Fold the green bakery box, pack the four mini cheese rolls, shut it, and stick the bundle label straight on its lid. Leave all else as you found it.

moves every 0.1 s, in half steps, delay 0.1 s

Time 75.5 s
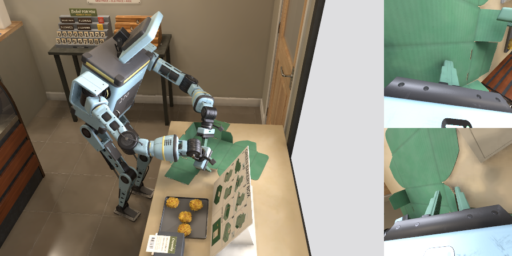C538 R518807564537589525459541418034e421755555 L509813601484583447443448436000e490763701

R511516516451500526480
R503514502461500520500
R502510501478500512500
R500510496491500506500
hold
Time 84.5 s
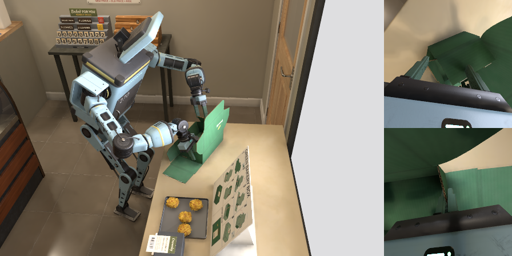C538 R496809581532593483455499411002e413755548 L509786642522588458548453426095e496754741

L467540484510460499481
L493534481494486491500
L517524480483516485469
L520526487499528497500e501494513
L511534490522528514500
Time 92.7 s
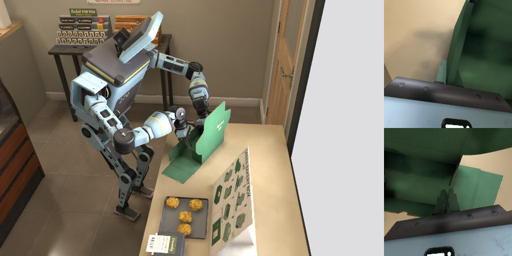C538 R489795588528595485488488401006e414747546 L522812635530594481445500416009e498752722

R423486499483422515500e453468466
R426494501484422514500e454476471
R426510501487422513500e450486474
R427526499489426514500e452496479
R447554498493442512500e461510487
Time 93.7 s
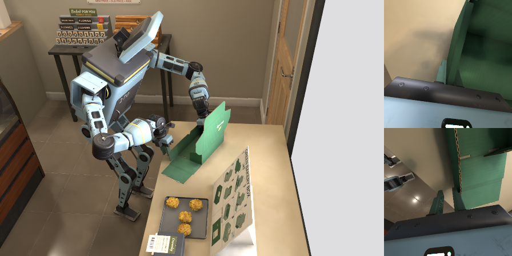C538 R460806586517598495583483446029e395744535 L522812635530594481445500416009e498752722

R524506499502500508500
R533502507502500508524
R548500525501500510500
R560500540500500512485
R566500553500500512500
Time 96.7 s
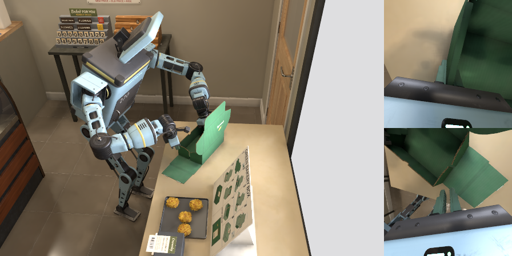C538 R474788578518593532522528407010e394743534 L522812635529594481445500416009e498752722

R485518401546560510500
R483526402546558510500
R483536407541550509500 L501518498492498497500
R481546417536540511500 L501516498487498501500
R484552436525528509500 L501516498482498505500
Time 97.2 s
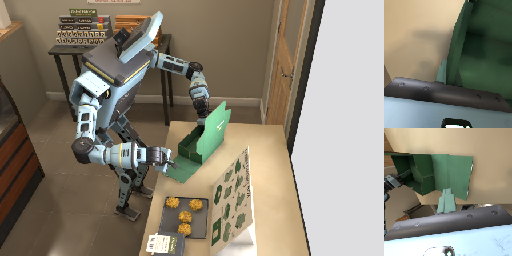C538 R469796552533577554472563428000e375745530 L522812635529594480445499416009e498752722

R488550455516518505500 L501514498480498506500
R493532477508510503500 L499512497479498508500
R498512492 L499510497479498508500
L499508497482496505500
R502502501 L499508497485496505500
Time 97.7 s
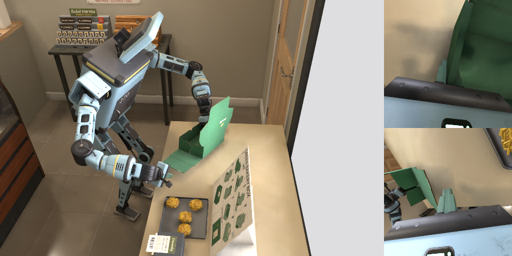C538 R466804544537572558461569439000e372749531 L522812635520592466447481418009e498754729

R506502509
R513502517
R517504525
R520504529
R518504528e516500501
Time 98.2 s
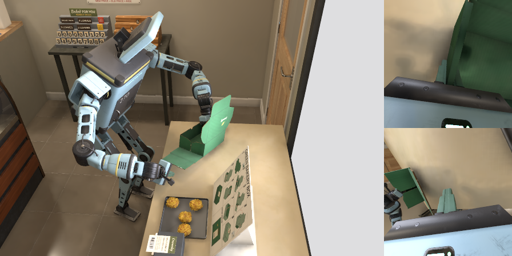C538 R469804548537572558461569439000e373750532 L522812635518591463448477418009e497755731

R515502521
R509498513502500501500 L499508497500500496500
R506494509 L499510497505500492500
R507490507 L499510497509498489500
R506488509 L499510497512498489500
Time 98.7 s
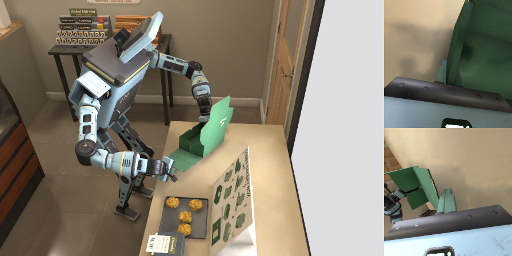C538 R472803553537572558461569439000e376750532 L522812635521592466447482417009e497755730

R507486511 L499512497513500487500
R507488511 L499512497514500485500
L501512498512500489500
R503500502 L501512498509500489500
hold
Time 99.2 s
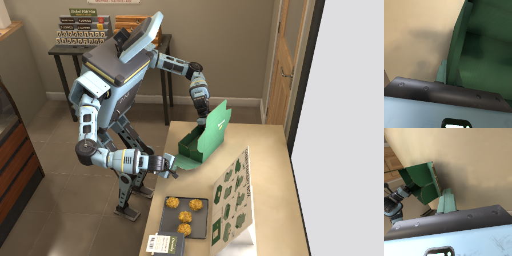C538 R473801555537572558461569439000e377749532 L522812635528594479446497416009e498753723

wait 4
R503500499
hold
hold
hold
R511472516
R524444534
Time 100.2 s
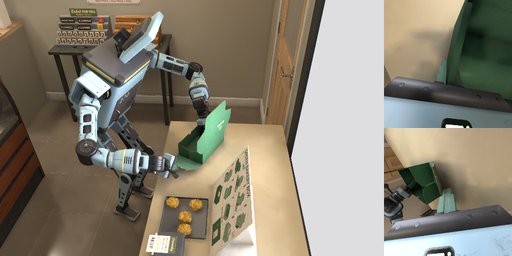C538 R474800556537572558461569439000e377749532 L522812635530593480446500416009e498753722

R531438545500498500500
R532446551
R534454555e532486501
R538462557e536488503 Le500500500
R539474558e540496508
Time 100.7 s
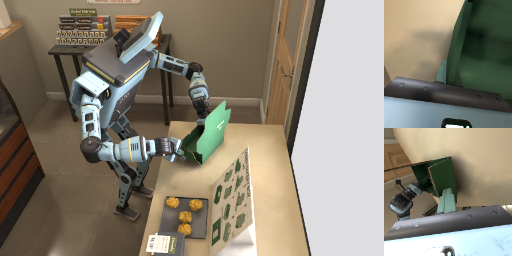C538 R482785569537573558461569438000e383746532 L522812635530593480445500416009e498753722

R538486559500500500510e542502512
R534500552e539504513
R528508541499500502525
R520520529496500502500
R512530515493500503528
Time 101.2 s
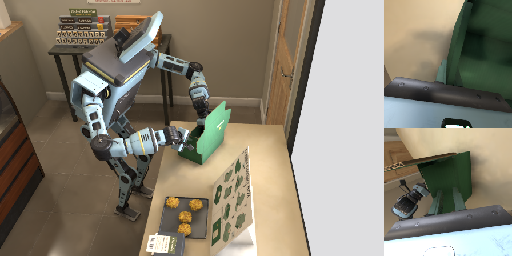C538 R491783583536574557461568438030e394746535 L522812635530593480445500416009e498752722

R506534506491502504500
R504534505488504504514
R505538510479504508500
R507542511465506514496
R505542510452506520500
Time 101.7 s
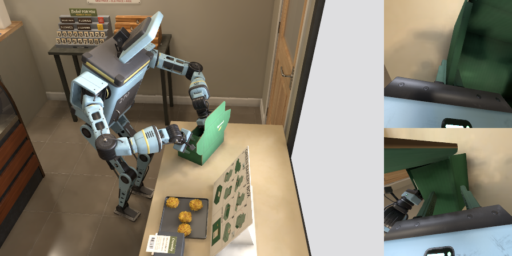C538 R492792585534583545456556430058e398747537 L522812635530594481446500416009e498752721

R503536507444506522495
R502528504446504518500e566468530
R502524501454502516500
R502524497458502514500
R505528496461502509495
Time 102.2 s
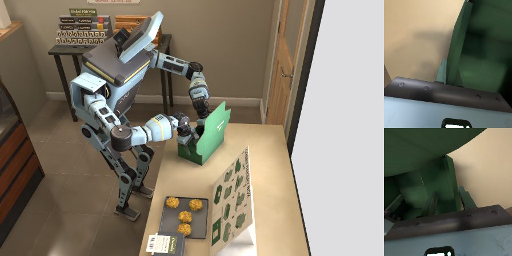C538 R493800586521598501447512416051e414740544 L522812635530594481446500416009e498752721

R506538494468500499500
R504548493476500490500
R500546493482500487500
R500534493488498490487
R496520491
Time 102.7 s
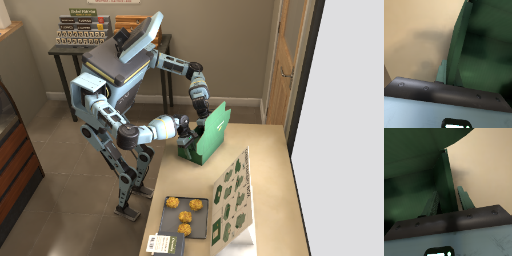C538 R494809585527593477447494415039e420742549 L522812635530594481446500416009e498752721

R496506488498500499487
R492502483
R491500480496502502490
R492500483496502502490
R496498488496502502490e499490497
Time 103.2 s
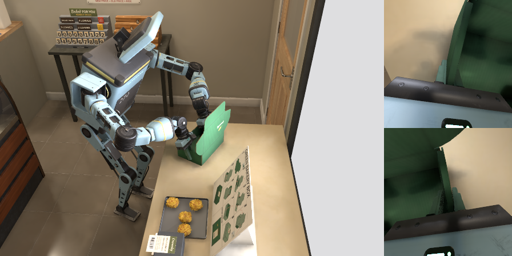C538 R493809583530593477447495415019e418743548 L522812634530594481445500416009e498752721

R496500491496500502491
R500500493
hold
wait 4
R499506494
R499512494
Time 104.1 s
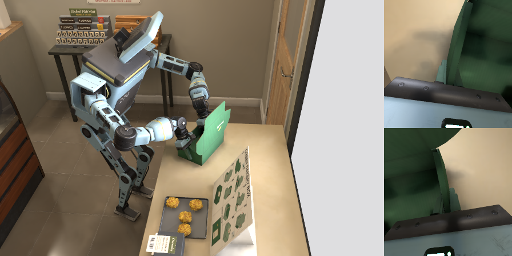C538 R492809582530592476447495415010e418742547 L522812634530593481446500416009e498752721

R499520494
R499528494
R499532494
R498534496
R496532495497502505500
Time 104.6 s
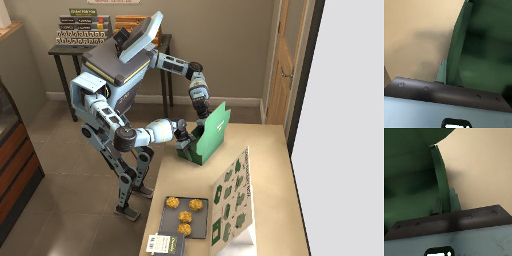C538 R493812582531592476447496415011e417744547 L522812634530594481446500416009e498752721

R496534495
hold
hold
R499518497500500500495 L502500501496498495500
R502502501504500498495 L498486503496494495500
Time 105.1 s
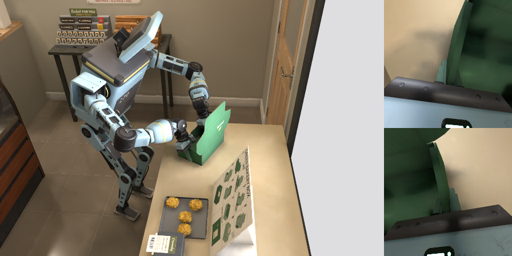C538 R492813582530593477447496415010e417745548 L522812634530594481446500416009e498752721

R504482505502492497495 L490474512496488495500
R506464509502484497500e498476492 L480468521497484498500
R506470513503482499500 L477478526497482501500
R508486514502482501500 L479492522498484499500
L489500514500490500500
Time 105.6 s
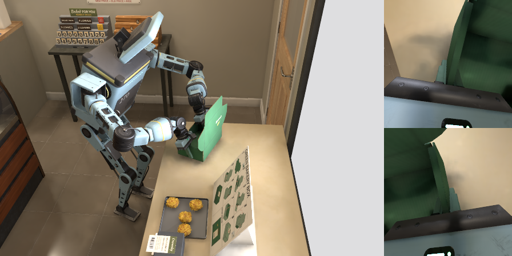C538 R494808584533592482455499411009e416742546 L518807638533593484455500411009e499751725

R502498504503494499500
hold
hold
L500502500
B499498501
B499495503
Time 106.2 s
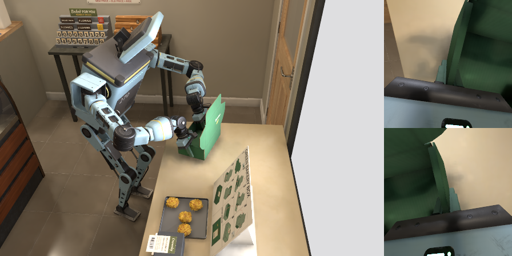C538 R495807585534593483459499409009e417741546 L516807640534593485458500409009e499751726

R497500501503498499500 B498491504
B498487505
B497483507
B496480509
B495477510
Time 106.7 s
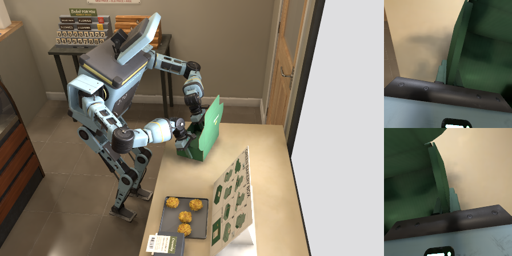C538 R492808582534593484461499408009e416741542 L513807638534593486460500408009e495751723

R499498502 B495474510
B495471512
B494468513
B494466514
B494465514
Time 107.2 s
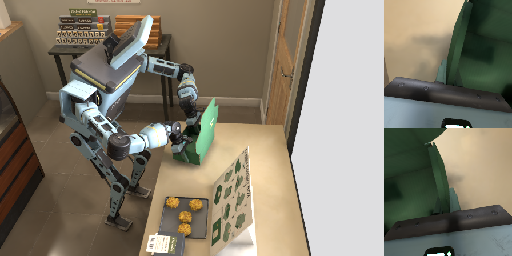C538 R487808574535593485465499406009e413741531 L505807630535593487464500407009e484751716

B493464515
B493463516
B493462516
B493462516
B493462516
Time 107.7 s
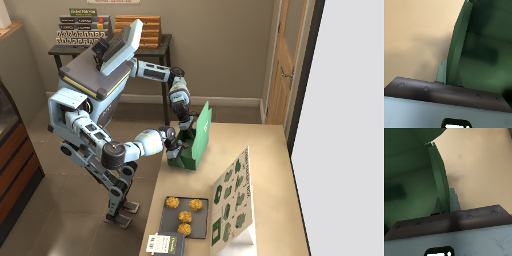C538 R481807563535593488470499404009e409741516 L496807621535593489470500405009e470751705

B493463515
B493464515
B494465514
B494466514
B494468513
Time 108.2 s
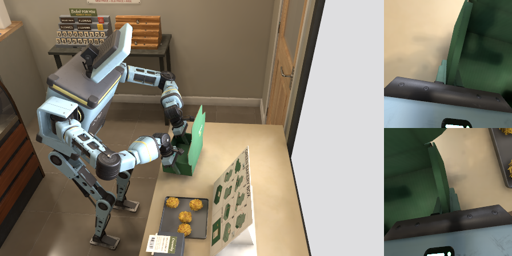C538 R476807552536593490476499403009e407741501 L488807611536593491476500403009e456751693

B495471512
B495474511
B496477510
B496480508
B497483507
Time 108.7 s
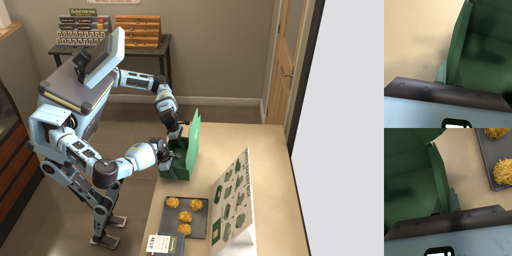C538 R473807544537593491480499402009e406741490 L482807603536593493480500402009e446751683

B497487506
B498491504
B499494502
hold
hold
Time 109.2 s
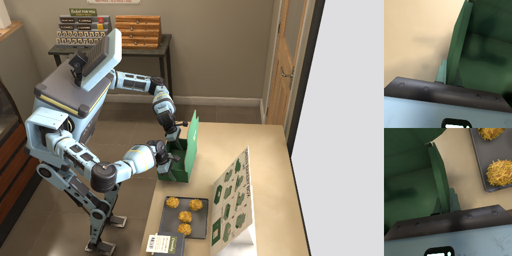C538 R472807541537593492482499402009e406741485 L480807600536593493481500402009e442751679

hold
hold
hold
R500502500500500500500 L500502500500500500500
R500508500 L500508500
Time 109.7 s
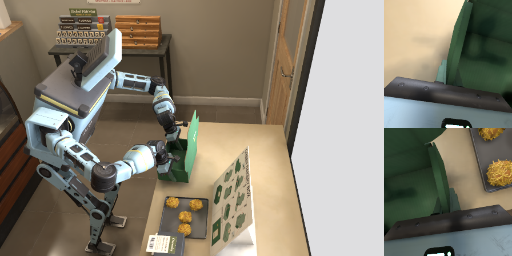C538 R472808541537593492482499402009e406741485 L480807600536593493481500402009e442751679

R500516500 L500516500
R500518500 L498518499
R500514500 L498514499
R500508500 L500510500
R500506500500500500524 L500506500500500500523
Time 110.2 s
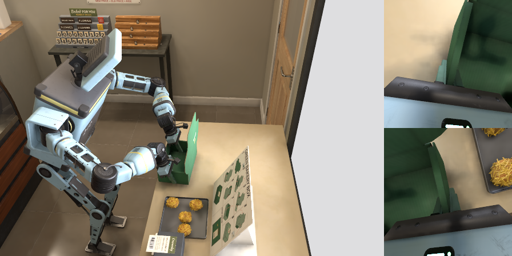C538 R472811541537593492482498402009e406743485 L480811600536593493481500402009e442753679

R500504500 L500504500
hold
hold
R498498499 L502496501
R498482499 L512484500
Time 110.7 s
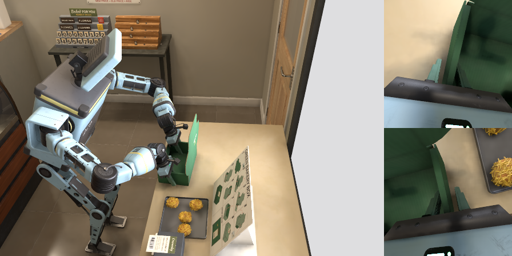C538 R472812541537593492482498402033e406744485 L480811600536593493481500402032e442754679

R498460496503500499508 L523466500500500500507
R497428498504498505500 L521440501
R497408498504498509516e504448490 L511418502498500499512e511458505
R496414495503500514500 L506402506497508501500e510448518
R498434485503502514515 L503400518495520504504
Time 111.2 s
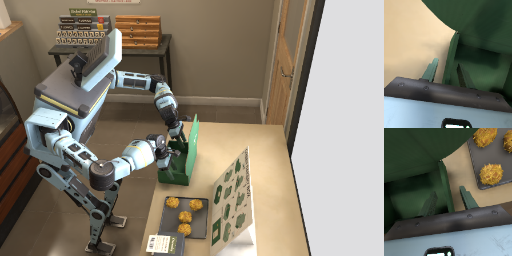C538 R471795541533594494483500402057e405736483 L484796600537593492481499402046e444748679

R499460464503508511500 L507406561492540509500
R498480440502516508500 L511414599487558513500
R500494403500534504500 L511430587483566508500
R507500372498548499500e459496460 L512444552482568498500
R513506359499556497500e461494464 L517456522483568489500
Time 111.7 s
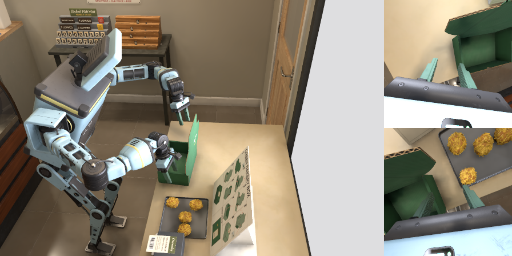C538 R471787523524597490464500407070e401731478 L485773618521592468439487422050e438737700

R516506366498560496500e473498476 L524458510482568484500
R522510386495564497500e493502493 L535466505482570484500
R528512402495570497500 L543468503482570484500
R534516413495572497500 L552476497481568481500
R533520417495570497500 L556480493481566481500
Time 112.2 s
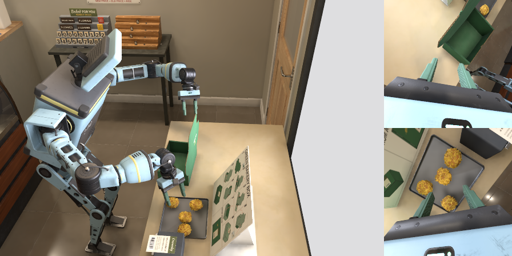C538 R477790491516595475417500445070e396731473 L494763621504583444403489478050e436737703

R530530422494558499500 L553490491483558485500
R527538427496542500500 L545496493487544487500
R522540443498528499500 L525500497494524491500
R514538459498516499500 L507500500
R508522479498506499500
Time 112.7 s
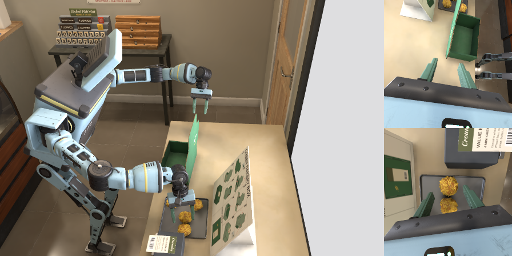C538 R484799472504594467401499485070e404736482 L505761619488576437402500518050e444737687

hold
hold
hold
R495516504507500500500
R491532506516500501492e495508497
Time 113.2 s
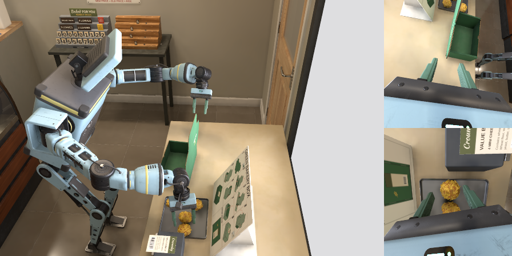C538 R485801470504594467401500486070e406737484 L505760619489577437402500518050e444736687

R492542505515500502500
R499546502509500501500
R501544503
R500528500
R500514500
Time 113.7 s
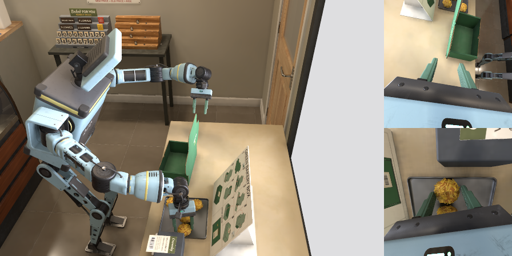C538 R483812471503597476401500486062e406742485 L505761619489577437402500518050e443736687

R500504500
hold
R500500500500500500484
hold
hold
hold
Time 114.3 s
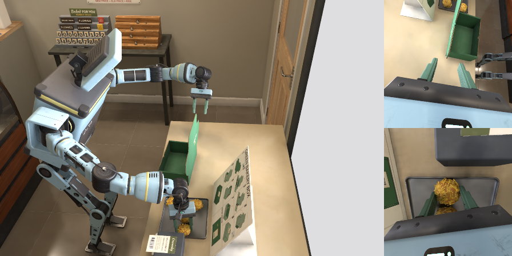C538 R483813471503597476401500486052e406743486 L505760619489577437402500518050e443736687

hold
hold
hold
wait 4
R497498501
hold
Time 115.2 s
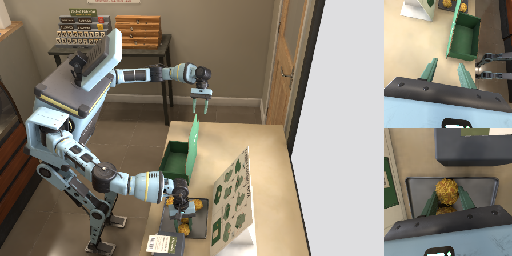C538 R483813471503597476401500486047e406743486 L505760619489577437402500518050e443736687

R500500500
hold
R502486501
R502462501
R497432517500494500500
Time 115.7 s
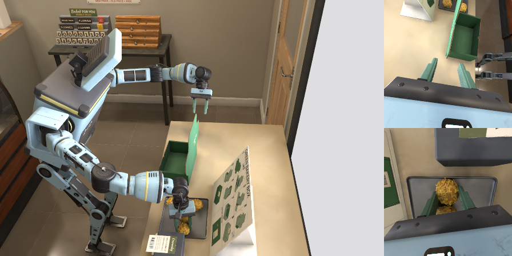C538 R483811471503597476401500486047e406742485 L505761619489577437402500518050e443736687

R487408544500486500500
R477410566500472500500e471454460
R470436582500450500500 L500500500
R465464589500432500500
R465478589500424500500
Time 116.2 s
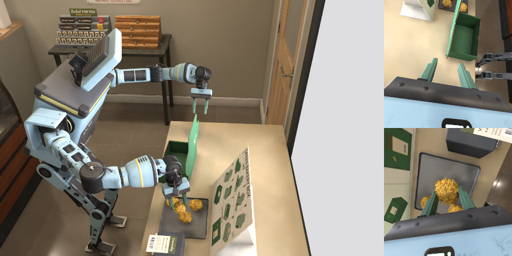C538 R478791487511597478409501458047e399733476 L505761619489577437402500518050e444736687

R472484593500422500500
R485490606500424500500e505492503
R501494626499428502500e529494525
R515496646500432500500e550498545
R522500658502444501500e565502566
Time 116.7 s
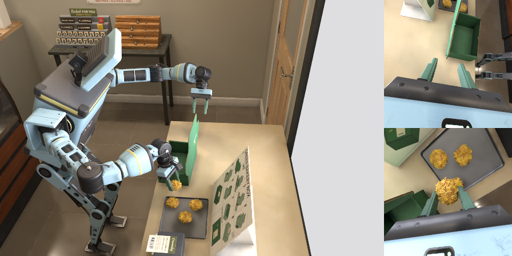C538 R474787516522597489458500409047e398731475 L505760619489577437402500518050e444736687

R524500657502462501500e571504582
R529502657500478500500e572504600
R529510660500492500500e572506618
R529514653e560508623
R523520633e543512612
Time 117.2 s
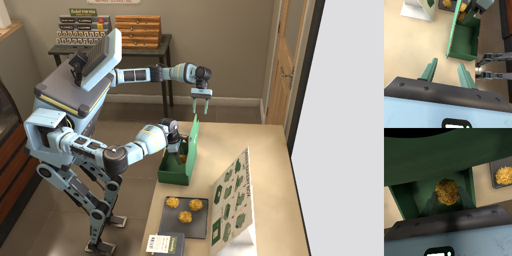C538 R481789560524597496483500401047e416732500 L505761619489577437402500518050e444736687

R519530597
R514556556
R512576526
R508588510
R503578502
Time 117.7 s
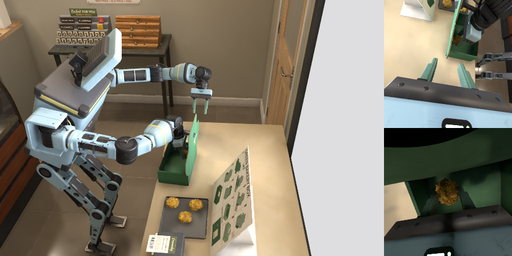C538 R485803580524597496482500402047e423739522 L505761619489577437402500518050e444736687

R500552500e497522508
R500526500500500500517
R501508498
hold
hold
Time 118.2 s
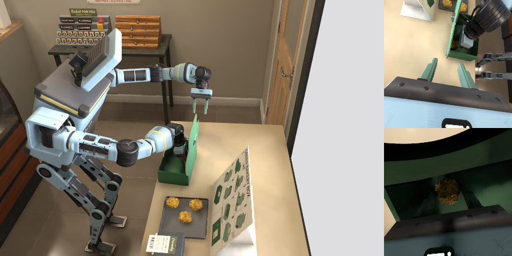C538 R485813580524597496483500402064e422745524 L505760619489577437402500518050e444736687

R500500500
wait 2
R500478500
R497452501
R492416495
R486396484e502444463
